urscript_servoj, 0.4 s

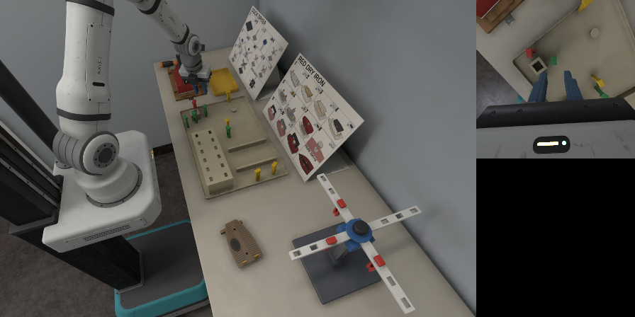R joints -46 30 116 4 24 -18, 408 369 162, 10 14 -98, 87 -50 1, 28. Torso joints 569. Base. Camera 305 -519 811, 16 60 -78, 95 -31 -4
servoj([-0.8029, 0.5184, 2.0318, 0.0720, 0.4193, -0.3098])
rq_move(190)
set_torso([0.569])
set_base([0.000, 0.000, 0.0000])

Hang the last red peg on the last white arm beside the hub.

servoj([-0.9285, 0.6321, 1.9992, 0.0430, 0.3123, -0.1161])
set_base([0.000, 0.000, -0.0001])
